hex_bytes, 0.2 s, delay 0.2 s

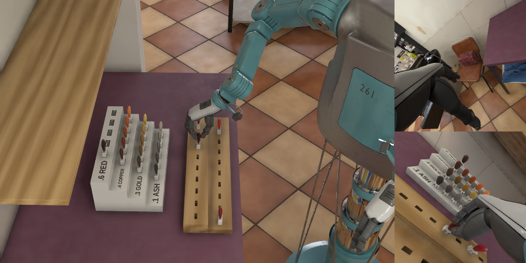R 3 1153 1254, -7 100 0, -100 -7 2, 8, tips 15 33 125, 24 56 126, 7 56 125. L 393 978 740, 0 100 0, 72 0 69, 96, tips 15 12 123, 21 -106 124, 4 -106 125. Base. Camera 1247, 0 67 74, 100 0 0

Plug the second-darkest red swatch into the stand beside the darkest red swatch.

85290A6AB800800800FFF7FF80E7FB8007EF8027FE7EE804800800800800800800000800800800800800800800800800800800800
